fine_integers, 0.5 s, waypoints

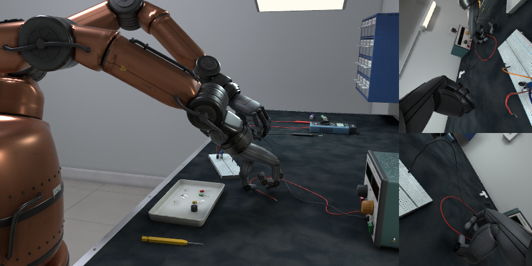R 708 32 2, 4 1 -100, 89 46 4, 8, tips 15 25 90, 15 54 91, 5 36 62, -9 34 55. L 667 248 64, 34 19 -92, -83 52 -20, 4, tips 13 -31 104, 18 -48 105, 3 -48 105, -11 -48 102. Camera 789 -686 301, -28 93 -24, 96 28 -1
70769,3169,199,16191,26550,507,754,1459,2510,9047,1490,5419,9118,525,3629,6225,-857,3414,5522,66734,24800,6408,-13782,23723,-105,449,1261,-3064,10447,1779,-4787,10513,311,-4760,10490,-1062,-4828,10249

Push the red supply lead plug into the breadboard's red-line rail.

70648,3059,-365,16160,26503,601,770,1467,2444,9005,1464,5396,9105,524,3636,6244,-856,3414,5533,66738,24798,6401,-13782,23724,-105,505,1278,-2979,10435,1777,-4794,10513,311,-4808,10509,-1063,-4891,10249
